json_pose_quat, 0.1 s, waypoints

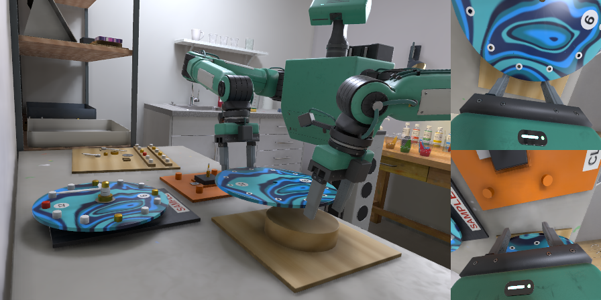R 527 152 86, -1 20 -98, -100 -6 0, 70. L 511 428 88, 1 -20 -98, -100 -6 0, 70. Base. Camera 962 799 292, -51 -84 -19, -86 50 8
{"right": {"position": [0.527, 0.152, 0.086], "rotation": [0.069, -0.725, 0.681, 0.072], "gripper": 0.070}, "left": {"position": [0.511, 0.428, 0.088], "rotation": [0.069, 0.724, -0.682, 0.074], "gripper": 0.070}, "base": [0.000, 0.000, 0.000]}

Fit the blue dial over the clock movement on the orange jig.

{"right": {"position": [0.534, 0.109, 0.087], "rotation": [0.072, -0.711, 0.696, 0.071]}, "left": {"position": [0.510, 0.379, 0.088], "rotation": [0.077, 0.705, -0.701, 0.076]}, "base": [0.000, 0.000, -0.001]}
